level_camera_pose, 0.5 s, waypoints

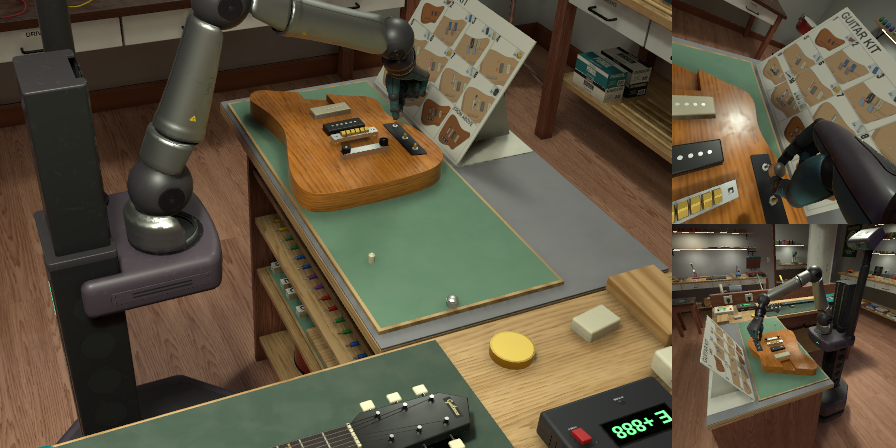R 152 865 1628, 0 100 0, 37 0 93, 6, tips 15 31 125, 15 60 126, 7 45 63, -10 42 56, -22 42 51. Base. Camera 1831, 1 58 81, 100 -2 0
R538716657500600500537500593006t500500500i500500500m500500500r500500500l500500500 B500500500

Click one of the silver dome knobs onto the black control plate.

R542719649500600499537500593001t501508498i501492498m500500501
